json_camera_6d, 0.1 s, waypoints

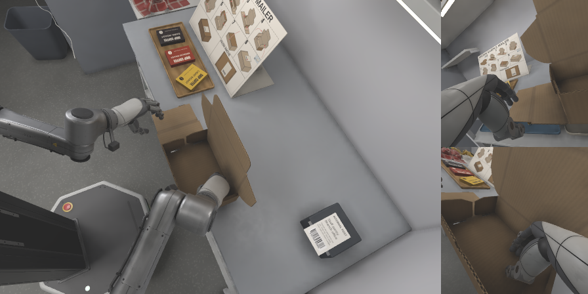R -44 133 820, -26 30 92, 67 -63 39, 29, tips 15 28 134, 25 74 135, 6 73 135, -11 75 131. L -224 -78 866, 27 27 93, -61 79 -6, 48, tips 13 -18 134, 25 -83 136, 7 -83 135, -11 -84 131. Base. Camera 1622, 10 -41 -90
{"right": {"position": [-0.044, 0.133, 0.820], "rotation": [-0.698, -0.716, 0.030, 0.666, -0.633, 0.395], "gripper": 0.029, "thumb": [0.015, 0.028, 0.134], "index": [0.025, 0.074, 0.135], "middle": [0.006, 0.073, 0.135], "ring": [-0.011, 0.075, 0.131]}, "left": {"position": [-0.224, -0.078, 0.866], "rotation": [0.750, 0.546, -0.373, -0.605, 0.794, -0.056], "gripper": 0.048, "thumb": [0.013, -0.018, 0.134], "index": [0.025, -0.083, 0.136], "middle": [0.007, -0.083, 0.135], "ring": [-0.011, -0.084, 0.131]}, "base": [0.000, 0.000, 0.000]}

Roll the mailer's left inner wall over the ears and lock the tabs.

{"right": {"position": [-0.048, 0.141, 0.834], "rotation": [-0.692, -0.722, 0.016, 0.657, -0.620, 0.429], "gripper": 0.038, "thumb": [0.015, 0.027, 0.133], "index": [0.025, 0.073, 0.136], "middle": [0.005, 0.089, 0.141], "ring": [-0.012, 0.091, 0.134]}, "left": {"position": [-0.243, -0.118, 0.885], "rotation": [0.866, 0.396, -0.304, -0.374, 0.918, 0.132], "gripper": 0.048, "thumb": [0.014, -0.018, 0.134], "index": [0.025, -0.083, 0.136], "middle": [0.007, -0.083, 0.135], "ring": [-0.011, -0.084, 0.131]}, "base": [0.000, -0.001, 0.000]}
